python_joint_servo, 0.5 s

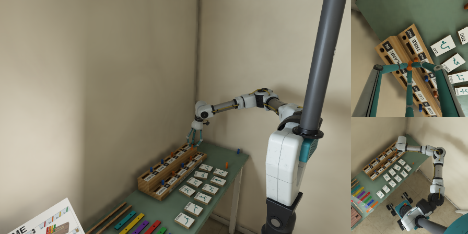R joints 96 48 -110 93 85 -64 -83, 687 -294 136, 21 4 -98, -62 78 -10, 11, tips 0 -12 199, 11 6 199, -10 6 199. Torso joints 391. Base. Camera -147 762 847, 64 -68 -35, -73 -68 0
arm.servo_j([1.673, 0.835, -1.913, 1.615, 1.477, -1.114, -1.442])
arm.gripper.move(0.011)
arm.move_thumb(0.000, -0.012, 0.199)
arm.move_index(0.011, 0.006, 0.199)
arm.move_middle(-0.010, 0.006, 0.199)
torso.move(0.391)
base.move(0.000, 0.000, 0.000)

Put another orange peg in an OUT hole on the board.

arm.servo_j([1.609, 0.580, -1.845, 1.211, 1.580, -1.160, -1.610])
arm.gripper.move(0.000)
arm.move_thumb(0.000, -0.002, 0.196)
arm.move_index(-0.003, -0.002, 0.194)
arm.move_middle(0.004, -0.002, 0.194)
